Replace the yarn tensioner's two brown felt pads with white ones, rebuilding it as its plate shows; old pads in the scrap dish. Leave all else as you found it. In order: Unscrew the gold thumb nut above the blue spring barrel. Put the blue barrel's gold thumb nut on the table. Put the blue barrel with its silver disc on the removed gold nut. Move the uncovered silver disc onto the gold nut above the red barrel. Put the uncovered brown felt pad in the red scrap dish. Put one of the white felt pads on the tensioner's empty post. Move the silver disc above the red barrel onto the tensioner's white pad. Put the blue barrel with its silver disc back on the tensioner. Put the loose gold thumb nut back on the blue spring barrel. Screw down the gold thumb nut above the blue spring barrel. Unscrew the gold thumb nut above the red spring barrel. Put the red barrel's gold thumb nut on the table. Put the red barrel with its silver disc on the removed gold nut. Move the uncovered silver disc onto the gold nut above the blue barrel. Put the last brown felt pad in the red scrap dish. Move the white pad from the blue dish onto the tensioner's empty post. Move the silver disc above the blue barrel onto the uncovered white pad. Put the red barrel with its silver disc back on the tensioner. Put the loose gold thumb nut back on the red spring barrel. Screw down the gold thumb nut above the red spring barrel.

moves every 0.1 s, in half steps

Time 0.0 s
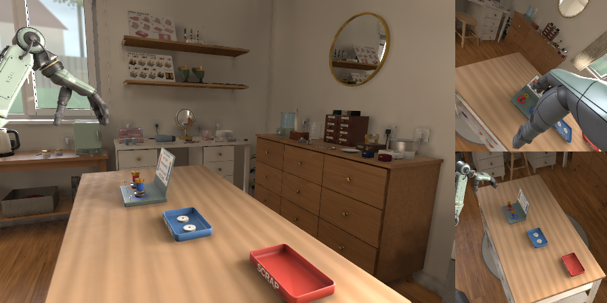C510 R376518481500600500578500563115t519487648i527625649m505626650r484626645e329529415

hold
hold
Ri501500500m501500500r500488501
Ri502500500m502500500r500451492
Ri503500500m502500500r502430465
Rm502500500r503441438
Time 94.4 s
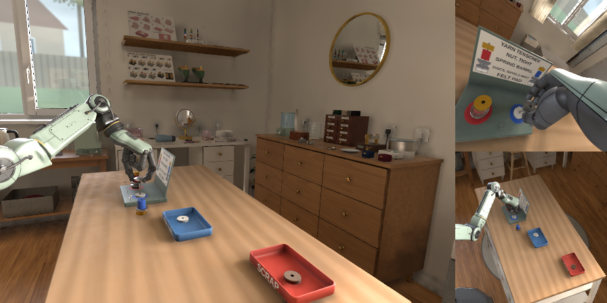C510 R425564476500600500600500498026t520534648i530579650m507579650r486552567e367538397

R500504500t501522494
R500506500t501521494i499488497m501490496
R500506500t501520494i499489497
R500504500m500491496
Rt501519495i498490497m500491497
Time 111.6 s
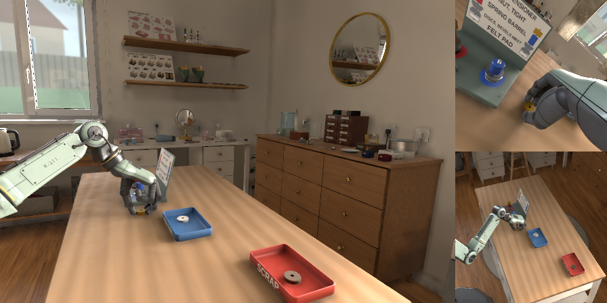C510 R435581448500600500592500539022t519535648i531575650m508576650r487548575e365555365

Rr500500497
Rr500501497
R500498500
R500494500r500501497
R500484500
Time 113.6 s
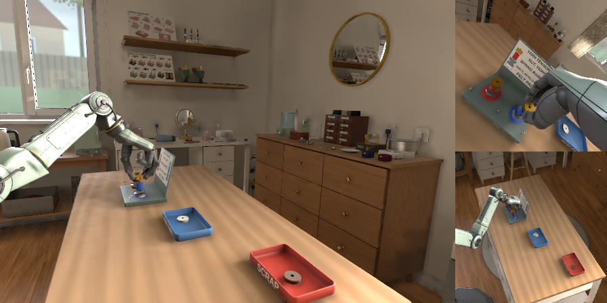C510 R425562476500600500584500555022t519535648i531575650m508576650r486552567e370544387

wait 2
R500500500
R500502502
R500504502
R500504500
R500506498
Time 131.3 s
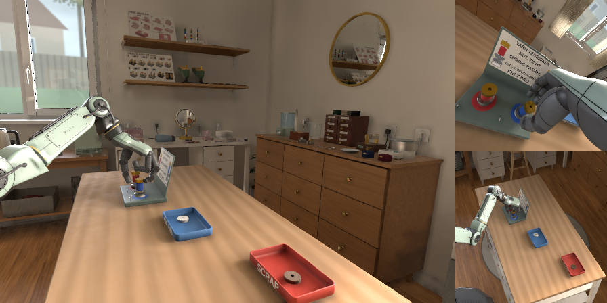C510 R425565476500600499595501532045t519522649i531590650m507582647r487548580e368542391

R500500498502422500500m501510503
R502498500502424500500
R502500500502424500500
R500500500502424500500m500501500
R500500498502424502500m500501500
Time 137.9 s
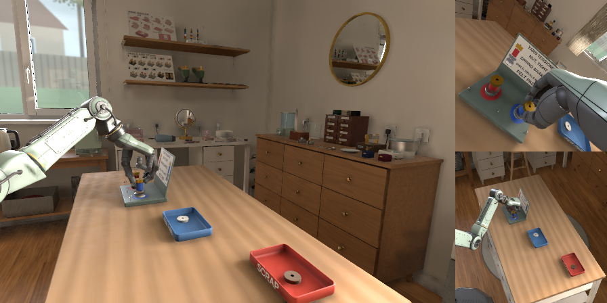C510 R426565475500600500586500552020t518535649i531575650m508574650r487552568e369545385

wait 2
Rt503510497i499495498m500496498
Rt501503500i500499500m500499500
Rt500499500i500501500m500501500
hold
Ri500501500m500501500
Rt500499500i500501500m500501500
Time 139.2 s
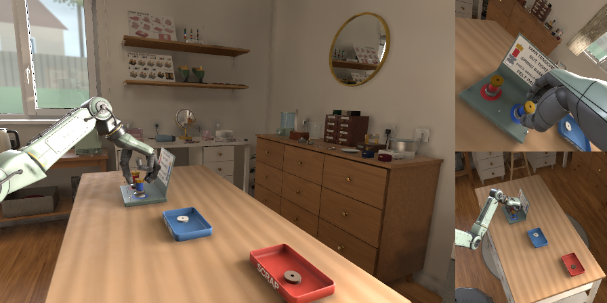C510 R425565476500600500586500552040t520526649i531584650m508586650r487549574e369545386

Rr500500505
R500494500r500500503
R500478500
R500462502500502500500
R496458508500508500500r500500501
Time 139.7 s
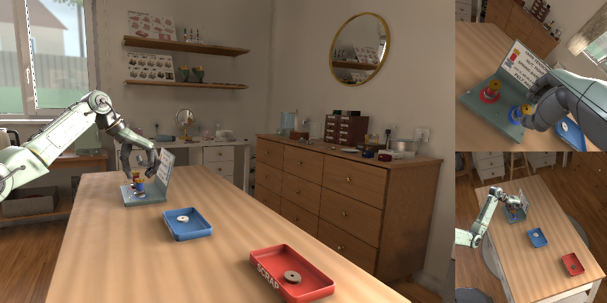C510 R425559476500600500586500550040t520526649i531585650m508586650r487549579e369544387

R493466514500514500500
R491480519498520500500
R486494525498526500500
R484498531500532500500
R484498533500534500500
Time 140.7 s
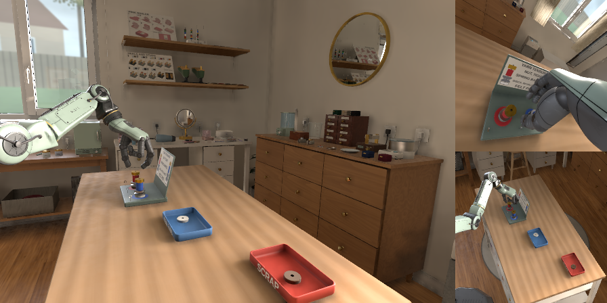C510 R418555492500600500600500494040t520526649i531585650m508586650r487549580e366526410

R484498531500534498500
R486498527500530500500
R489502523500524500500
R491514517500518500500
R493522512502512500500
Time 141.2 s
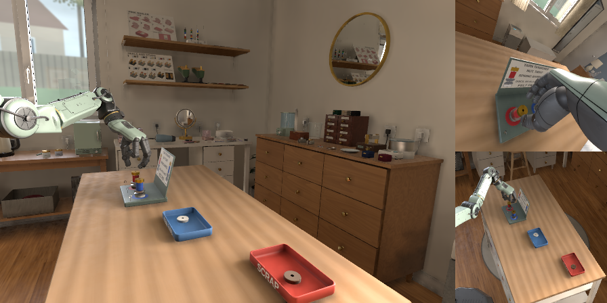C510 R414557499500600499596500471040t520526649i531585650m508586650r487549580e365512420

R498516504
hold
R500500498500500500500
R500498500
hold
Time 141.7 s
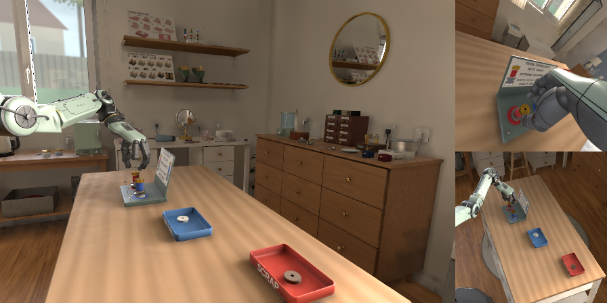C510 R414559499500600500595500469040t520526649i531585650m508586650r487549580e364511421

R500502500
R500514500
R502524500
R502528500
R500526498
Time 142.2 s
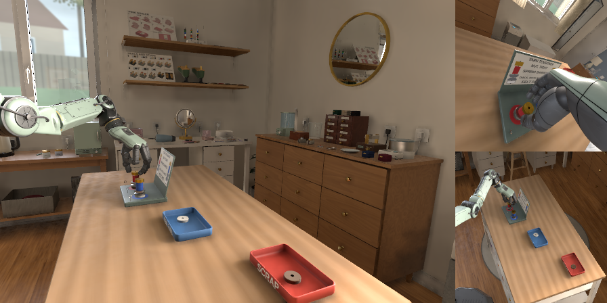C510 R414563499500600500595500469040t520526649i531585650m508586650r487549580e365511421

hold
hold
R500498500
R500500500
Rt500503500i500499500m500498500
Rt500507500i500495500m500494500
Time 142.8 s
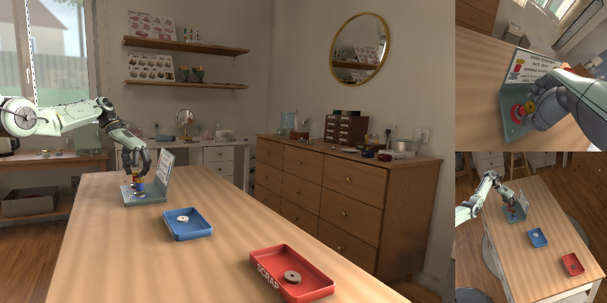C510 R414565499500600500595500469038t520528649i531585650m508585650r487549580e364512421

Rt500509500i500492500m500491500
Rt500511500i500490500m500489500
Rt500505500i500491500m500494500
Rt500499499i500496500
Rt500505498i500500499m500497498
Rt501511497i499498499m500495498r500500497
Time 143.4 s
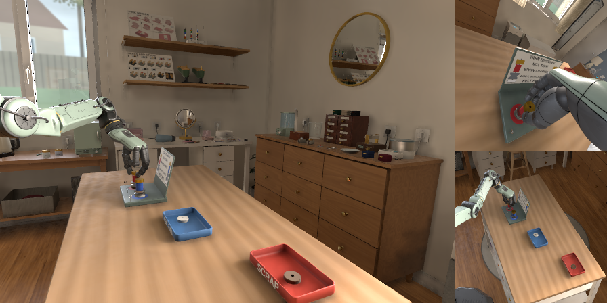C510 R414565499500600500595500469023t520533649i531575650m508576650r487549580e365512421

Rt501517496i499496498m500493497r500500496
Rt501517496i499494498
R500500500500494502500r500500497
R502500500500474502500t501515496m500492497r500500497
R502500500500456500500r500500497
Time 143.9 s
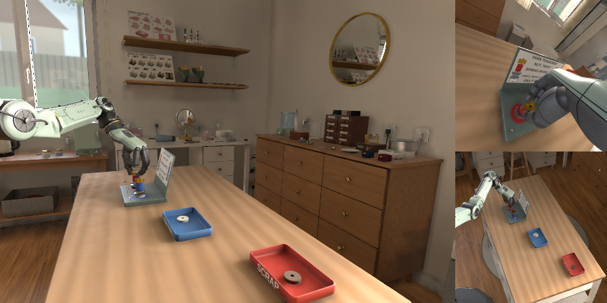C510 R414565499499600500597501478021t520536649i531575649m508575650r487549575e364515419

R500500500500450498500r500500497
R500500500500442500500r500501497
R502500500502432500500
R502500500502426500500r500501497
R500500500502426500500
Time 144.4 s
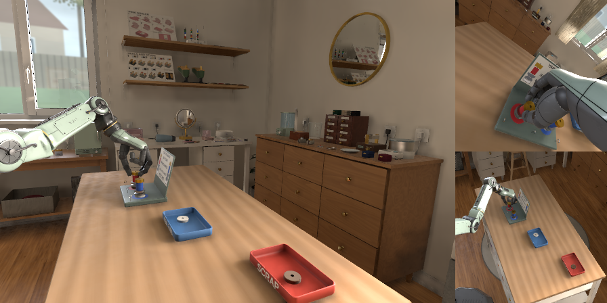C510 R414565499500600500593500536021t520535649i531575649m508575650r487550570e365531405

R502500500500428500500
R502500500500428500500m500493497r500501498
R502500500502428502500
R502500500502436502500
R502500500502464502500
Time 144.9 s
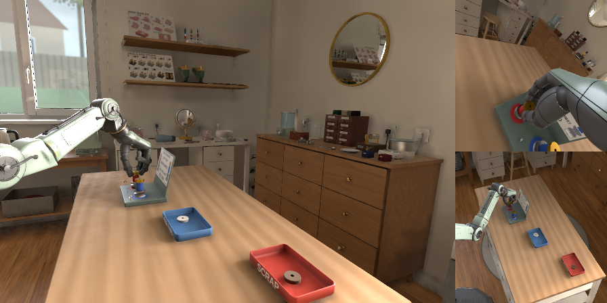C510 R414565499500600500555500583021t521535649i531575649m508575650r487551567e371537396

hold
R500500502
R500500502500500500500
hold
hold
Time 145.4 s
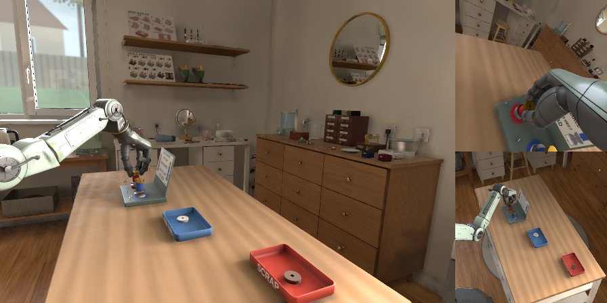C510 R414565499500600500546500589021t521535649i531575649m508575650r487551567e372537396

R500500502500496500500t499511497i499496499m500495498r500501500
R500500502500490500500t500503500i500499500m500499500r500501500
R500500502500486502500t500499500i500501500m500501500r500499500
R500500500500486502500r500499500
R500500500500486500500i500501500m500501500
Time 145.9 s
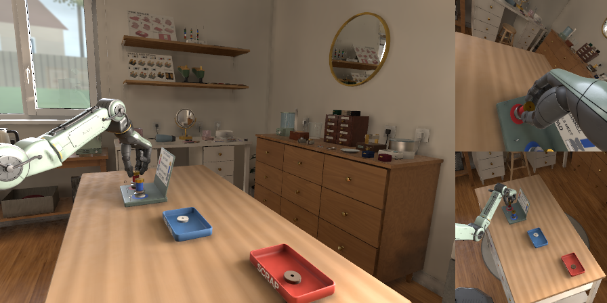C510 R414565499500600500538500593024t521533649i531576649m508576650r487551567e373536396

R504500496500488500500t500500499i500501500m500501500
R527500478500492500500t500497500i500504500m500504500
R545500459t499493500i500508500m500509500r500499504
R529500458t499491500i499510500m500511500r500499506
R498500470t499491500i499511500m500510500r500500508
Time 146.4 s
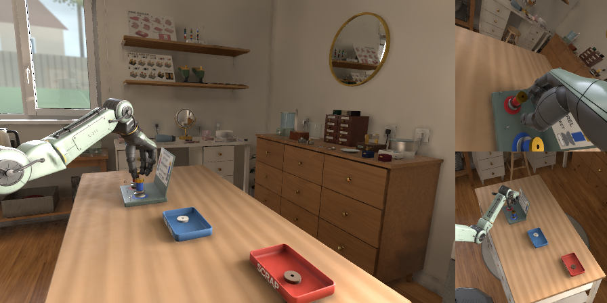C510 R420565493500600500532500595039t520527649i531586650m508585650r487550571e376538392

R477500489r500499507
R470500506r500499506
R465502514
R463500512i501496500
R463500508i501493499
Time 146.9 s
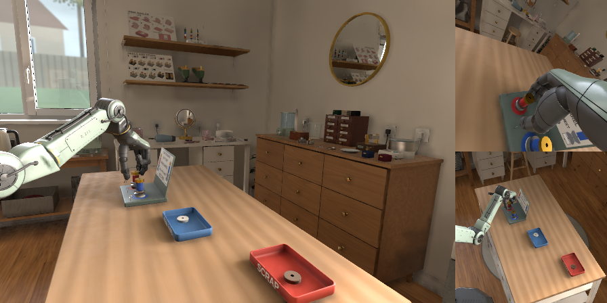C510 R414565494500600500532500595055t520521649i530600650m508592650r487549579e373540392

R463500508i501492499
R459502508i500493499m501494499
R461502508m501490498
R475502515i500498501m501488498r500500501
R497500524m500490498
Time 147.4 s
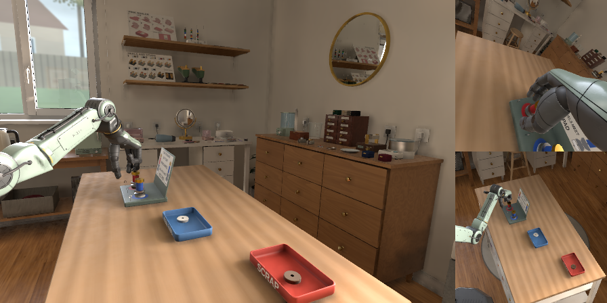C510 R405565497500600500532500595050t520521649i531591649m508590650r487549579e369540393

R535500518i500500501m500499500
R566500502m500503501
R574500476
R560498459
R526498461
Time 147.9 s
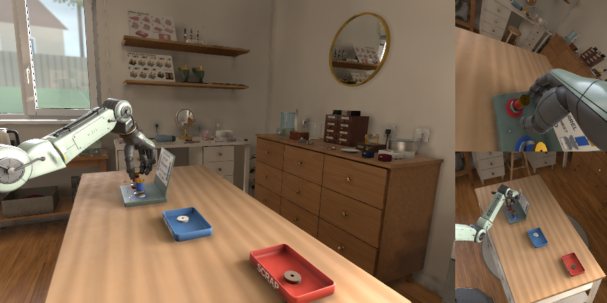C510 R420565495500600500532500595050t520521649i531591650m509590650r487549580e376537393

R496498474
R476500493
R469500508
R463502512
R459502510i502494499
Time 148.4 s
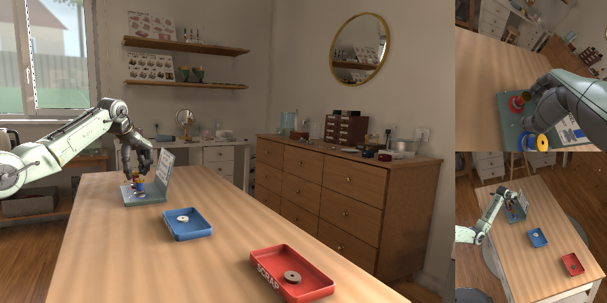C510 R416565493500600501533499594054t520521649i530598651m509590650r487549580e374540391

R459500510i502490499
R463500508i500488499
R460502506i499490499m500494499
R461502508i499497500m500491498
R475502517i500503500m500488497
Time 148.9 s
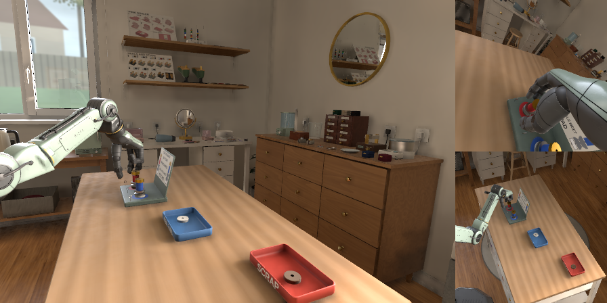C510 R406565496500600500532500595051t520521649i531586650m508596651r487549580e370540392

R497500524m500490498
R535500516m500498500
R564500502m500503501
R572500476
R560498459
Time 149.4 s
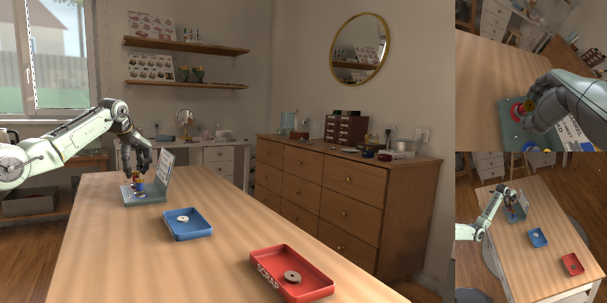C510 R417565497500600500532500595050t520521649i531590650m508590650r487549580e375537395

R528498462
R496498474
R476500493
R469500508
R463500512
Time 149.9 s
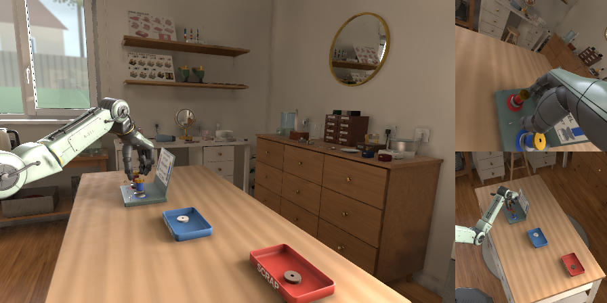C510 R418564492500600501533499594052t520521649i530595650m508590650r487549580e375540391

R457502512
R457502510i501490500
R464500506i500489500
R462502506i499491499
R461502508m501490499
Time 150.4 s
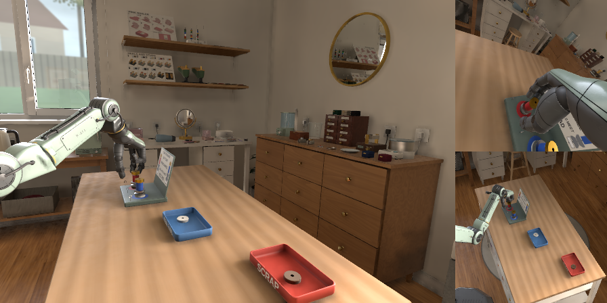C510 R409564495500600501532499595053t520521649i531588650m508599651r487549580e371540392

R475502517i500502500m501488498
R497502524m501489498
R533500518i500504501m500498500
R564500502i500502500m500503500
R574498476
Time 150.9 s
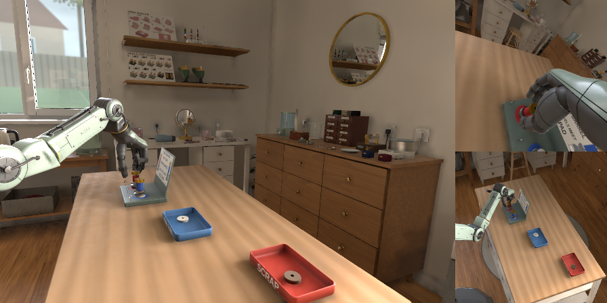C510 R413565499500600500532500595049t520521649i531590650m508588650r487549580e373537395

R560498459
R526498461
R496500474
R476500493
R469500508
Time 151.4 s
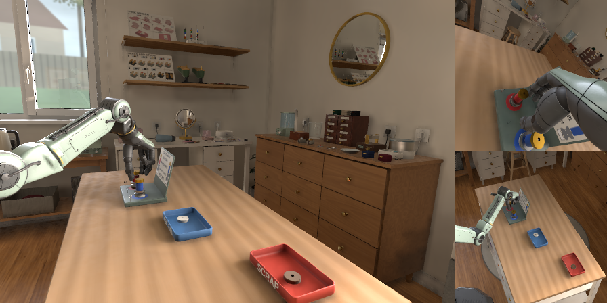C510 R419565491500600500532499595051t520521649i530592650m509590649r487549580e375539391

R463500512i501497500
R459500510i501493500
R459502508i501490500
R463502508i501488499m500499500
R460502506i500490499
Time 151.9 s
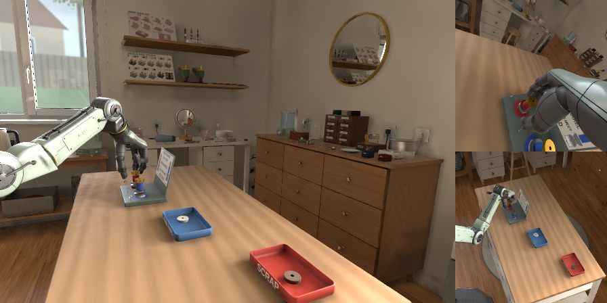C510 R411564495501600501532499595054t520521649i531590650m508598650r487549580e372540392

R462502506i500496499m501491499
R475504517i499502500m500489499
R497502524i499504501m500490499
R533500518m500498500
R560500506i500502500m500502500
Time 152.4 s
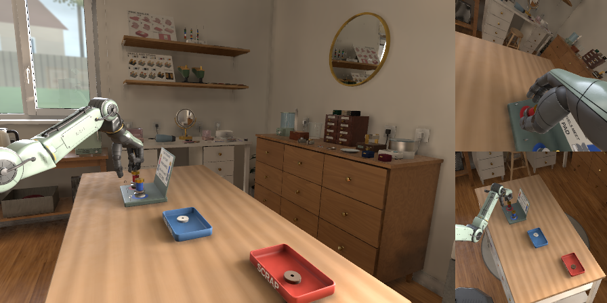C510 R408565499500600500532500595048t520521649i530590650m508587649r487549580e371538395

R546498497
Rm500502500
Rm500501500
hold
hold
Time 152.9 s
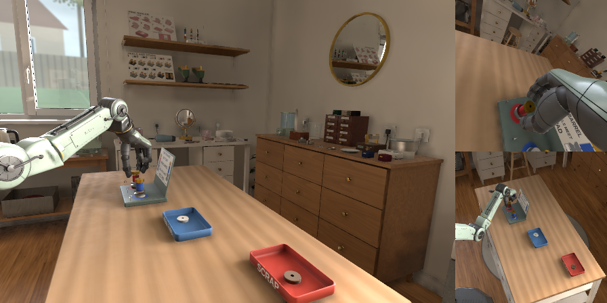C510 R414564499500600500532500595050t520521649i531591650m508590650r487549580e374536396

hold
R527500480
R546500461
R530500460
R498500474
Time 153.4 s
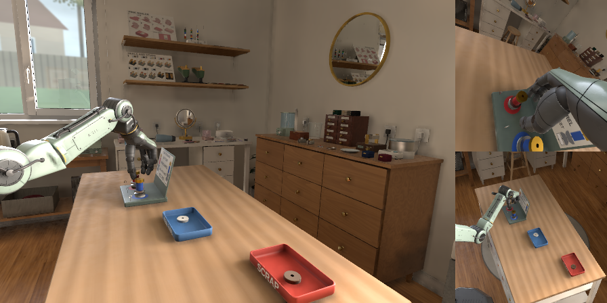C510 R420564493500600500532500595050t520521649i531591650m508590650r487549580e376538392

R476500493
R469498508
R463500512
R461500510i502493500
R461500508i502490500
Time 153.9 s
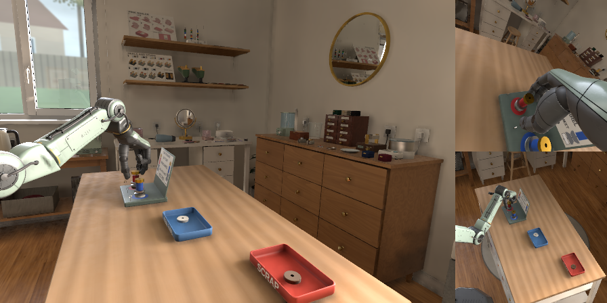C510 R414564494500600500533499595054t520521649i531598650m508592650r487549580e373540392

R464500506i501488499
R460502506i499490499
R461502508i499497500m501490499
R475502517i499503500m500488498
R497500524i500504500m500490498
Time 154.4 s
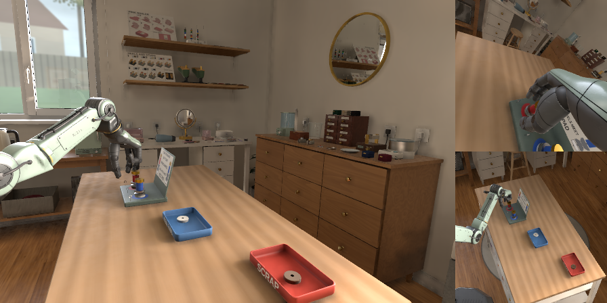C510 R405564496500600500532500595049t520521649i531586650m509592650r487549580e369540393

R535500518m500499500
R566500502m500503501
R572500476i500501500
R560498459
R528498462
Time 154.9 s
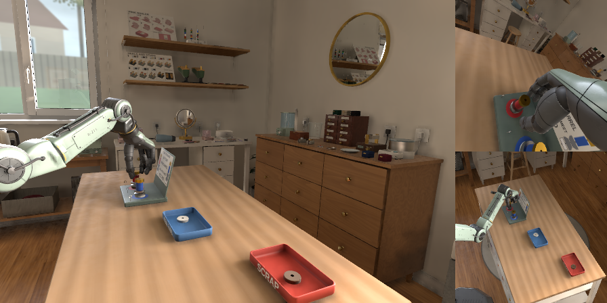C510 R420565495500600500532500595050t520521649i531591650m508590650r487549580e376537393

R496498474
R476500493
R469500508
R463502512i501497500
R459502510i501494500
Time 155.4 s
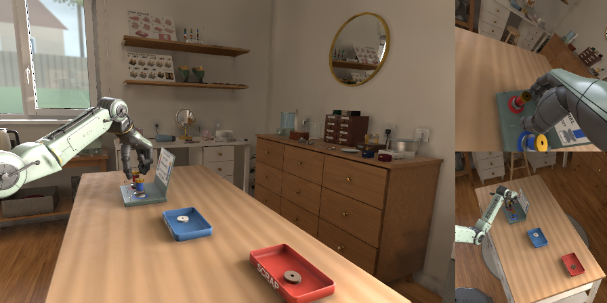C510 R416564493500600501533499594054t520521649i530598650m508590650r487549580e374539391

R459502508i501490500
R464500506i500488500
R460502506i500490499
R461502508m501490498
R475502517i500502500m501488498
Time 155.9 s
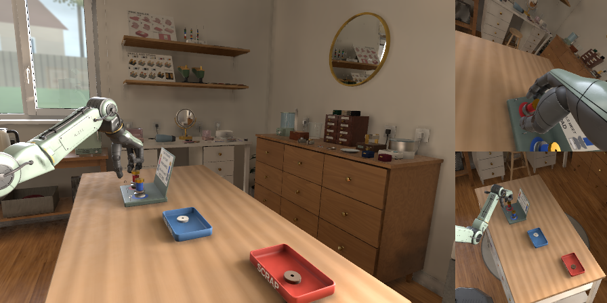C510 R406564496500600500532499595051t520521649i531586650m508596651r487549580e370540392

R497502524i500504500m500490498
R535500518i500504500m500499500
R564500502m500502501
R572498476m500503501
R560498459
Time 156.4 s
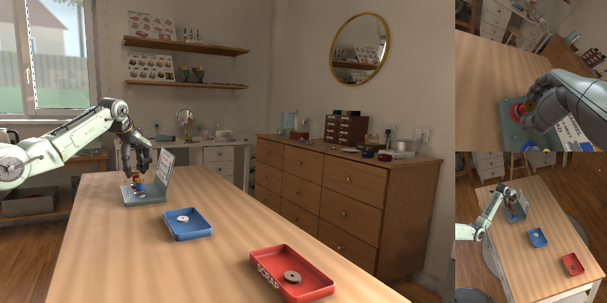C510 R415565498500600500532500595049t520521649i531590650m509589650r487549580e375537395

R528498462
R496500474m500501500
R476500493
R469500508
R463500512
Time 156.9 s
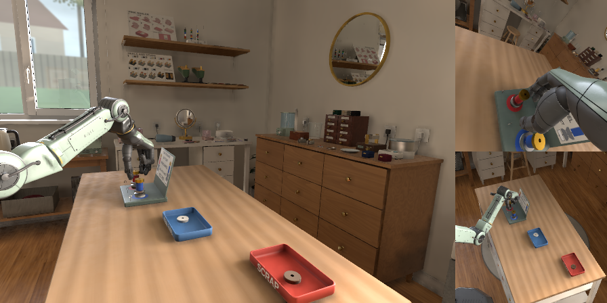C510 R418564492500600501533499594053t520521649i530595650m509591650r487549580e375539391

R457500512i501494500
R457502510i501490500
R464502506i500489500
R462502506i500491499m500494499
R461502508i500497499m500490498
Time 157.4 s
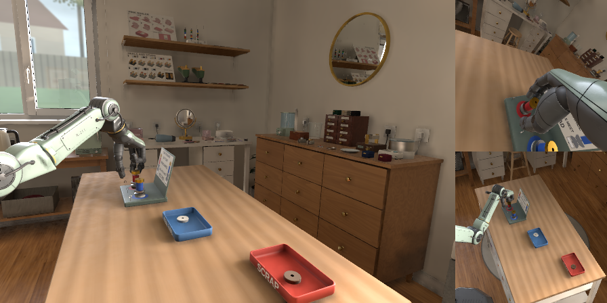C510 R409564495500600501532499595053t520521649i531588650m508599651r487549580e371540392

R475502517i500502500m500488498
R497500524i500504501m500490498
R533498516m500498500
R564500502m500502501
R573500478m500504501
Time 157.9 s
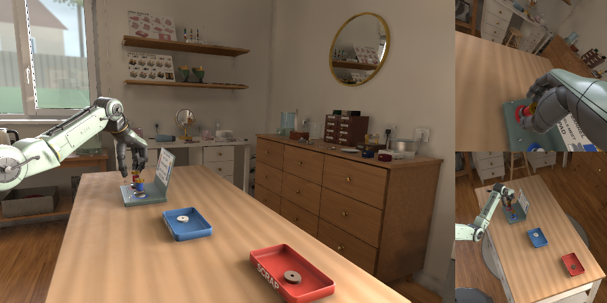C510 R412564499500600500532500595049t520521649i531590650m508588650r487549580e373537396

R560498459
R526498459
R496498474
R476500495
R469500508
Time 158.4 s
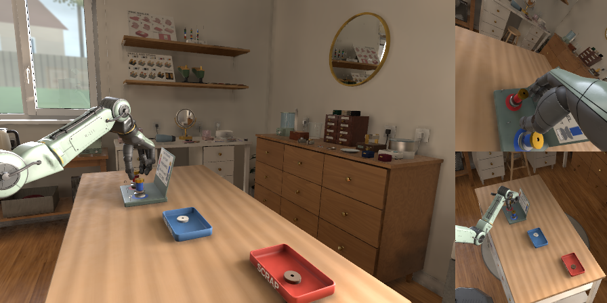C510 R419564491500600501532499595051t520521649i530593651m508591650r487549580e375539391

R463502512i501498499
R459502510i501494499
R457502508i501490499
R463500508i500488499
R461502508i499490499m501494499
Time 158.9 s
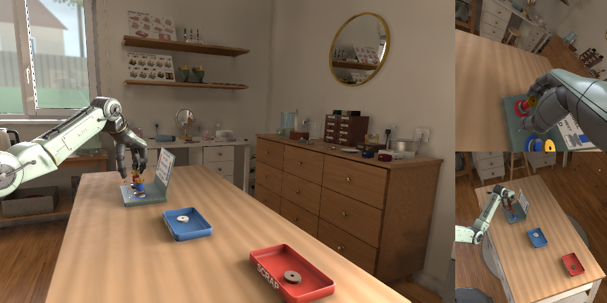C510 R411564495501600501532499595054t520521649i531590650m507599651r487549580e372540392

R461502508i499497499m501490498
R475502515i500503501m501488498
R497500524i500504501m500490498
R533498518m500499500
R564500502i500501500m500503501
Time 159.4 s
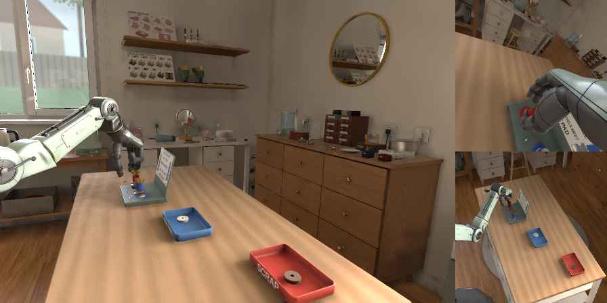C510 R408564499500600500532500595048t520521649i531590650m508587649r487549580e371538395

R572500476
R560498459m500502500
R528498462
R496498474
R476500493
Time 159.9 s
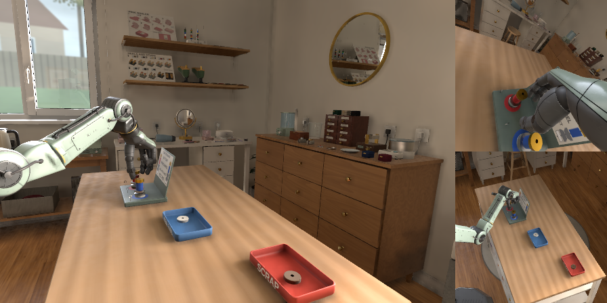C510 R420564491500600500532500595050t520521649i531591650m508590650r487549580e376539391

R469502508
R465502512
R465500508i502494499
R476502503i502491499
Ri501488499
